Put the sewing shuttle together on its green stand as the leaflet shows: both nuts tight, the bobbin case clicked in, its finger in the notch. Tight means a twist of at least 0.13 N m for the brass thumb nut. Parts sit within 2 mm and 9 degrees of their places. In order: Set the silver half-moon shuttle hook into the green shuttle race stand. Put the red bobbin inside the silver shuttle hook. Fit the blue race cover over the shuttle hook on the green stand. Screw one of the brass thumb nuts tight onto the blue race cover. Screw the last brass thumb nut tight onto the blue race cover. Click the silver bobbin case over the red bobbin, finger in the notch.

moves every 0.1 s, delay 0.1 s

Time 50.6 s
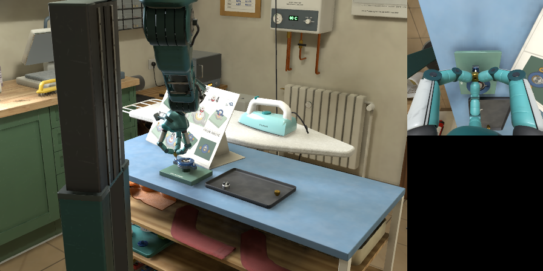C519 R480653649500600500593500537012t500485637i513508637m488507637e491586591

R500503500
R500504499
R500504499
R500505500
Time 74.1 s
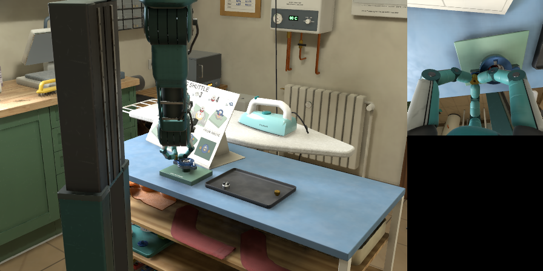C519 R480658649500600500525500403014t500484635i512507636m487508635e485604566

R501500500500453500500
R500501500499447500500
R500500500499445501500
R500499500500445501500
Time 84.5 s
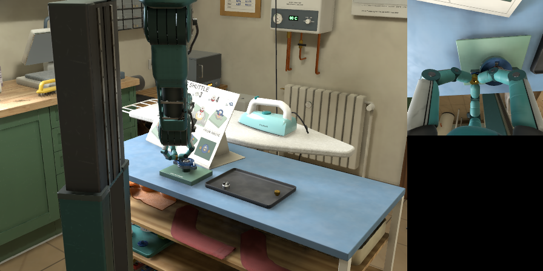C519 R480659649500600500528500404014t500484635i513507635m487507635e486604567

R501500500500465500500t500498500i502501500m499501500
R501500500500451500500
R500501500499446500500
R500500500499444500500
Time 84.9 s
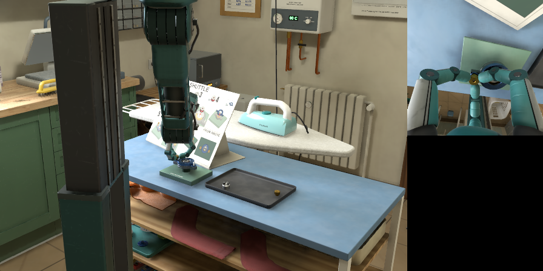C519 R481659649501600500564500423018t500481636i514508635m485508636e488602570

R500499500500445501500
R500499500500445501500
R500500500500445500500
R499499500500458501500t500501501i501500501m500500501
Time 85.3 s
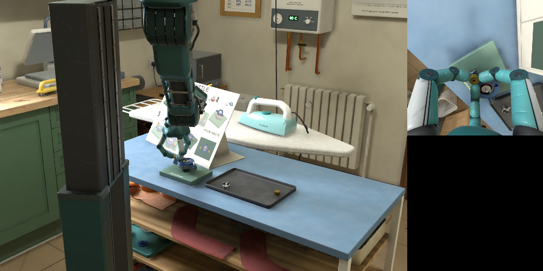C519 R481659649501600500600499496018t500481636i515508635m485508636e491593583

R499499500499482501500t500505498i494497497m506497497
R500500500499509500500t500510494i488493491m512493491
R501500500500535499500t500509494i488493491m512493491
R500500500501550500500t500508496i490494493m510494493
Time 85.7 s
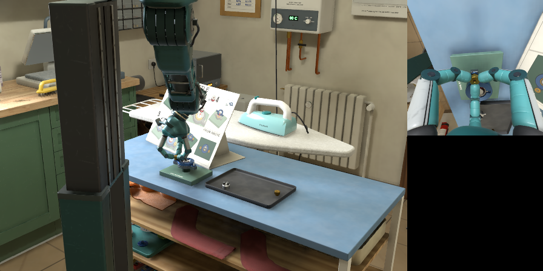C519 R481659650500600500596500526014t500484635i513508635m487507635e492586590

R500499500501554500500t500509495i488493492m512493492
R500500500500555500500t500510494i487492490m513492490
R500500500500556500500t500511492i485491488m515491488
R501500500501555500500
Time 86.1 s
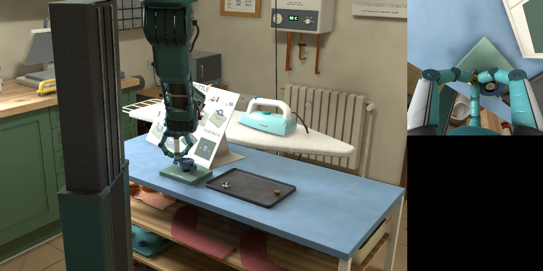C519 R480659649501600499581499442014t500484635i513507635m487507635e489601572

R501500500501553500500
R501500501501542500500
R501499501501521500500
R501499501501506500500
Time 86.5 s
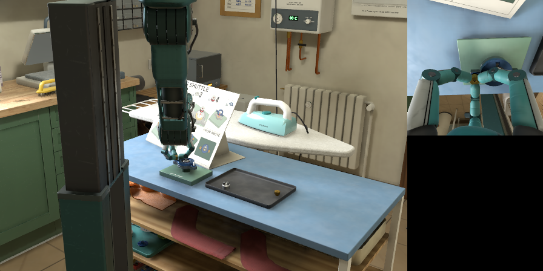C519 R480659649500600500526500404014t500484635i513507635m487507635e485604566

hold
hold
R500500500500500500500
hold
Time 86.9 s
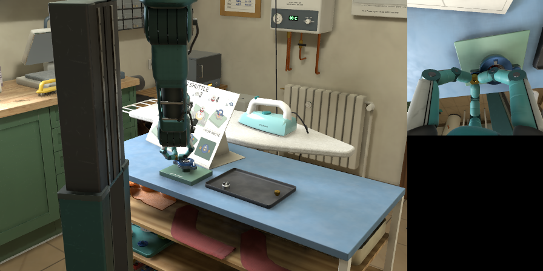C519 R480659649500600501524501403014t500484635i513507635m487507635e485604566

hold
hold
hold
hold
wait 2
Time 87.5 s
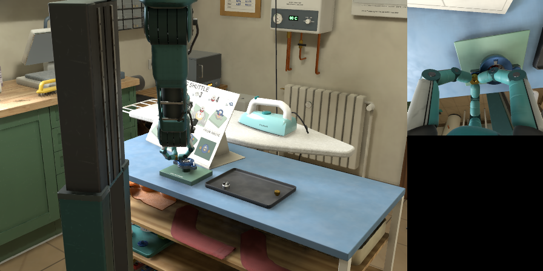C519 R480659649500600501524501403014t500484635i513507635m487507635e485604566

R501500501500499500500t500508494i488493491m512493491
R501500501500494500500t500503498i496498497m504497497
R501500501499476500500t500499500i501500500m499500500
R501500501499458500500t500498500
R501500500500449500500t500498500i502501500m498501500
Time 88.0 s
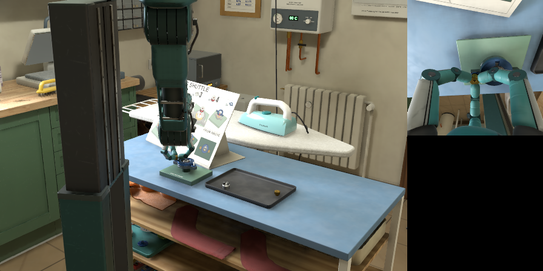C519 R480659649500600500539500408014t500483635i513508635m487507636e486603567

R501500500500445500500
R500500500500445501500
R499500500500445501500
R500500500500445500500
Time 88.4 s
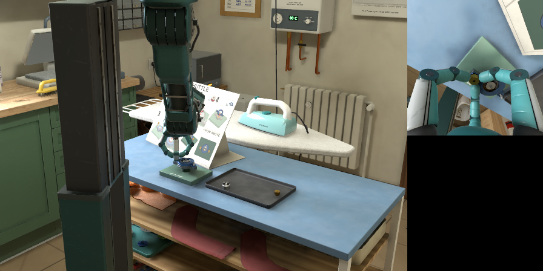C519 R481659649501600500593499464019t500481636i515509635m485509636e490597577

R500499501499448500500t500502501i499500501m501499501
R499499500499467501500t500502500i499499500m502499500
R499499500500491501500t500507497i492495495m508495495
R501500499500520500500t500510493i487492490m514492489
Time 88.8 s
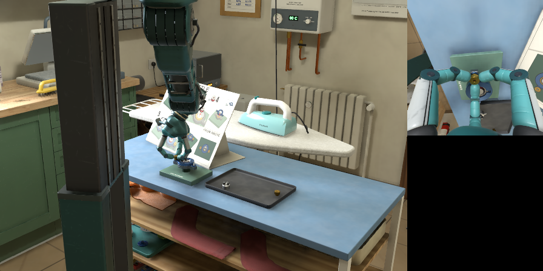C519 R480659650500600500595500532017t500482636i515508636m486508636e491585591

R501500499500543500500t500508495i490494493m510494492
R501500499500554500500m511494492
R500500499500556500500t500509494i489493491m512493490
R500500500500556500500t500510493i487493490m514492489
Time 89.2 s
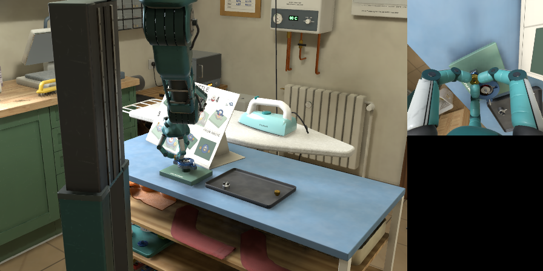C519 R480659650500600500598500482014t500484635i513507635m487507635e491594581

R500500500501555500500i486492489m515492488
R500500500501555500500
R500500500501552500500
R500499501501535500500t500508495i489494493m511493491
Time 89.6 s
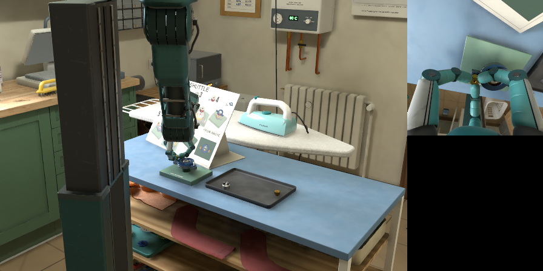C519 R480659649500600499545499410014t500484635i513507635m487507635e486603567

Rt500507496i491495494m510494493
Rt500508494i489494492m512493491
Rt500509493i488493490m513492489
Rt500509494i489494491m512493490
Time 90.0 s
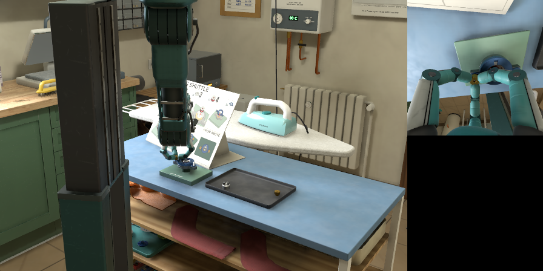C519 R480659649500600500525500403014t500484635i513507635m487508635e485604566

Rt500504498i495497497m505497496
R501500501500497500500t500499500i500500501m500500501
R501500500500481500500i501501500m499501500
R501500500500461500500t500498500i502501500m499501500
R500500500499450500500
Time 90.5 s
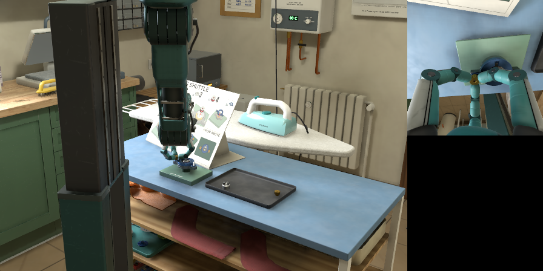C519 R481659649501600500544500410016t500483636i514508635m486508636e487603568

R500500500499447501500
R500500500500446501500
R500500500500446501500
R500499500500462501500
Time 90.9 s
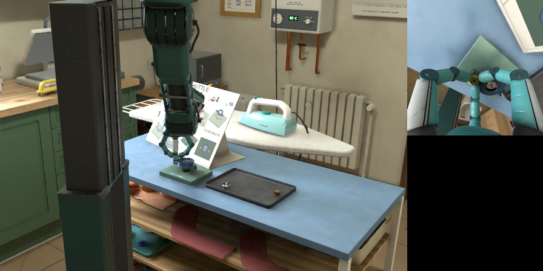C519 R481659649501600500591500459018t500482636i515508635m485509636e490598577

R500499500500484501500
R500500500500497500500m499500500
Rt500501501i500500501m500500501
Rt500505501i497498501m504498501
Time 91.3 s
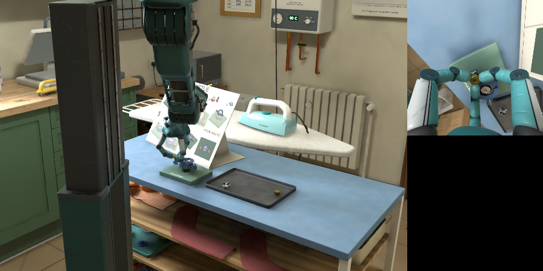C519 R480659650500600500600500493018t500482636i515509635m485509636e491593583

hold
Rt500499500i499499501m505497500
Rt500504497i495497496m506497495
Rt500510493i488493490m513493489
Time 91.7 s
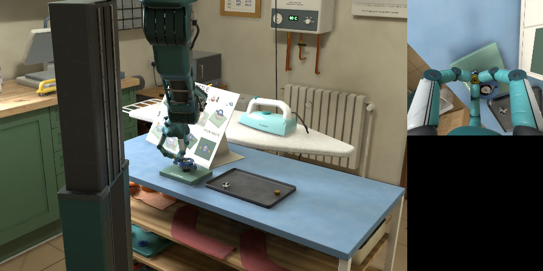C519 R480658650500600500600500493015t500484637i514508637m487508638e491593583

Rt500514490i483490485m517490484
R500500500500516500500t500511493i487492490m513492489
R500500500500539499500
R500500500500552500500t500512492i486492489m515491487
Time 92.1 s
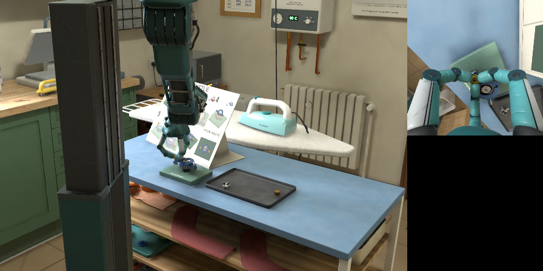C519 R480659650500600500597500475013t500484636i513507635m487507636e490597578

R501500500501555500500t500513491i484491487m517490485
R501500500501555500500t500514490i482490485m519489483
R500500500500554500500
R500500501501539501500
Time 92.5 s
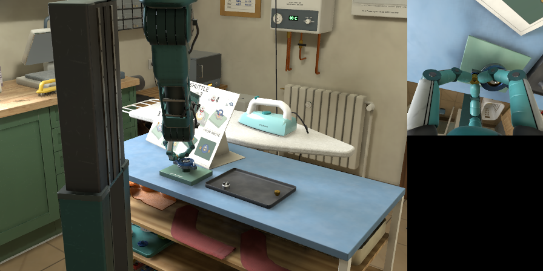C519 R480659649501600500557500418013t500484636i513507635m487507636e487602569

R500500501501518501500
hold
hold
R501500501500501500500t500511493i487492490m514492489
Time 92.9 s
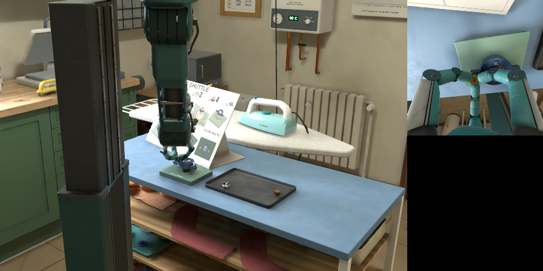C519 R480659649500600501525501403013t500484636i513507636m487507637e485604566

Rt500503498i496497497m505497497
Rt500499500i501500500m500500501
Rt500498500i501501500m499501500
Rt500498500i502501500m499501499
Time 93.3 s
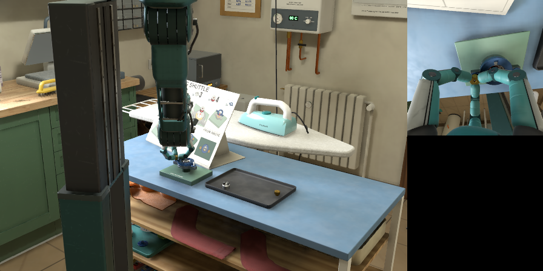C519 R480659650500600501525501403015t500483636i513508636m486508638e485604566

Rt500498500i502501500m499501499
hold
hold
Rm500500499
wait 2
R500499500
R501492499t500497500i503502500m497502500
